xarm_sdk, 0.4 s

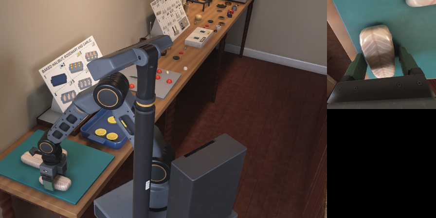R 356 255 913, 0 0 -100, 50 -86 0, 72. Base. Camera -683 676 1993, 61 -56 -56, -64 -76 6
arm.set_servo_cartesian([355.5, 255.1, 912.5, 180.0, 0.0, 30.2])
arm.set_gripper_position(651)
base.move(0.0, 0.0, 0.0)

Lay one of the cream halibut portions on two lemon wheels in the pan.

arm.set_servo_cartesian([355.9, 255.6, 910.9, 180.0, 0.0, 30.2])
arm.set_gripper_position(407)
